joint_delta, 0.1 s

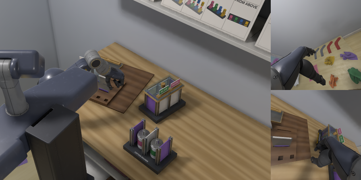R joints 28 53 69 111 -56 -84 -3, 101 -607 151, 2 4 -100, -50 -86 -4, 12, tips 15 28 124, 16 66 125, 7 43 74, -10 40 66, -21 39 60. L joints -58 79 38 77 -59 -98 0, 544 -43 337, 0 0 -100, -100 0 0, 96, tips 15 12 123, 21 -106 124, 4 -106 125, -13 -107 122, -28 -104 102. Torso joints 577. Base. Camera -668 465 1292, 39 -64 -66, -85 -53 1

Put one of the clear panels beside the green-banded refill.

R512519486438569504400501t500500500i500500500m500500500l500500500 B500500500
